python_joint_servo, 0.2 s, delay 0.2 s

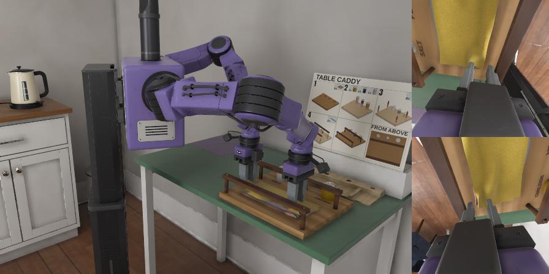R joints 111 62 49 114 -69 -77 -47, 446 -283 81, 0 0 -100, 88 47 0, 30. L joints 114 -13 55 95 -48 -59 44, 355 -111 81, 0 0 -100, -89 -46 0, 30. Torso joints 779. Base. Camera -49 -1147 567, 23 93 -29, 97 -24 1
right.servo_j([1.929, 1.080, 0.850, 1.990, -1.203, -1.342, -0.828])
right.gripper.move(0.030)
left.servo_j([1.988, -0.227, 0.955, 1.653, -0.838, -1.034, 0.769])
left.gripper.move(0.030)
torso.move(0.779)
base.move(0.000, 0.000, 0.000)

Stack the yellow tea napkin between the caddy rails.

right.servo_j([1.945, 1.059, 0.905, 1.964, -1.127, -1.408, -0.818])
right.gripper.move(0.041)
left.servo_j([2.023, -0.174, 0.982, 1.658, -0.781, -1.089, 0.727])
left.gripper.move(0.040)
torso.move(0.780)
